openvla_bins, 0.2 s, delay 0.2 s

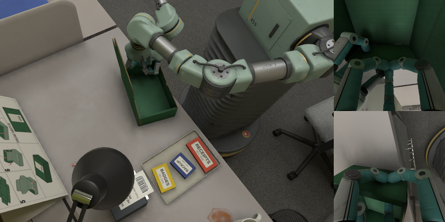R -80 -183 1069, -39 49 78, 91 33 24, 6, tips 0 -10 127, 7 1 127, -15 7 129. L -122 -189 1007, -19 28 94, -65 68 -33, 0, tips 0 8 133, 7 -3 133, -6 -4 133. Base. Camera 1660, 13 -43 -89

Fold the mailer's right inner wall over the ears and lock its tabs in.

128 128 129 128 128 128 1 128 127 129 131 125 128 125 130 132 128 131 133 128 128 128 0 128 121 123 120 133 120 137 133 120 128 128 128
